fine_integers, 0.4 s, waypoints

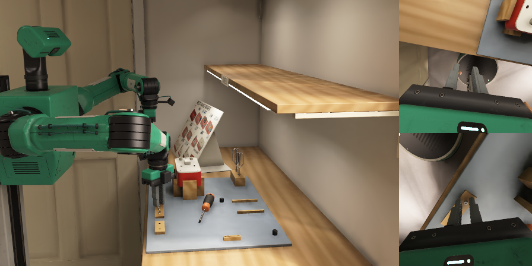R 462 -75 33, 0 1 -100, 63 78 1, 16. L 401 277 178, 0 0 -100, 11 -99 0, 26. Base. Camera 595 -1499 577, 0 98 -21, 100 -1 -1
46188,-7540,3327,-10494,-29538,-133,1611,40099,27730,17833,31369,1666,-48,2646,0,0,0

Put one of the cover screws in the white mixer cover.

46198,-7528,3584,-10488,-29532,-113,11,40105,27714,17835,31365,1668,-50,2646,1,3,1
